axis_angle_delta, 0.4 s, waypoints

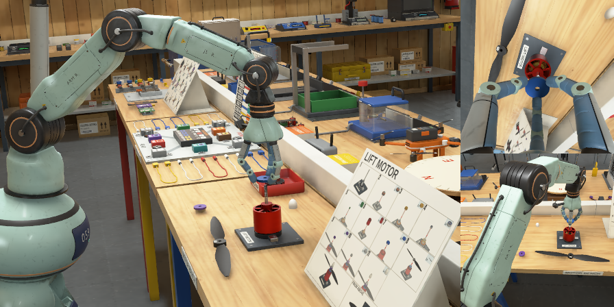R 575 -145 160, -1 0 -100, 99 13 -1, 35, tips 0 -26 146, 22 12 146, -22 12 146. Base. Camera 602 -1868 662, -6 97 -25, 100 5 -6

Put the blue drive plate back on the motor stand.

position: 0.0 0.0 -0.7; rotation: 0.39 -0.78 -0.49 0.9; gripper: 2.0; thumb: 0.0 0.6 -0.3; index: -0.9 -0.5 -0.4; middle: 0.9 -0.5 -0.4
